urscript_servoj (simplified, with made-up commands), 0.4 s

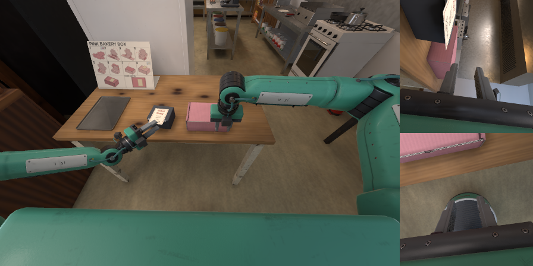R joints 92 33 -91 118 -96 89 87, 499 -86 151, 13 -2 -99, -3 -100 1, 36. L joints 75 72 -115 124 -83 -35 58, 536 217 117, 75 -66 0, -1 -1 100, 30. Torso joints 592. Base. Camera 130 3 577, 62 1 -78, 2 -100 0
right: servoj([1.6105, 0.5738, -1.5969, 2.0601, -1.6793, 1.5564, 1.5130])
right: rq_move(171)
left: servoj([1.3076, 1.2487, -2.0141, 2.1599, -1.4424, -0.6041, 1.0157])
left: rq_move(186)
set_torso([0.592])
set_base([0.000, 0.000, 0.0000])

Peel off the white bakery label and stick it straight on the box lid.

right: servoj([1.6000, 0.5757, -1.5851, 1.8798, -1.6458, 1.5530, 1.3292])
left: servoj([1.2858, 1.2597, -2.0220, 2.0450, -1.6403, -0.6196, 1.2280])
set_base([0.000, 0.000, 0.0002])
